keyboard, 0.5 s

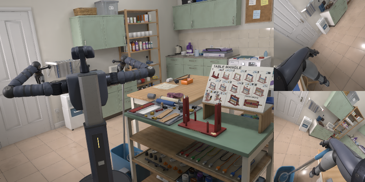R -210 407 2231, -13 97 20, -31 -23 92, 96, tips 15 -12 123, 21 106 124, 4 106 125, -12 107 122, -28 104 103. L -877 400 1928, -1 100 0, 34 0 -94, 96, tips 15 12 123, 21 -106 124, 4 -106 125, -13 -107 122, -28 -104 102. Base. Camera 701, -2 26 97, 100 8 0

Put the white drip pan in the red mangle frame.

R> d1 s1 little 1 -5 2 L> w1 B 0 0 -8.2
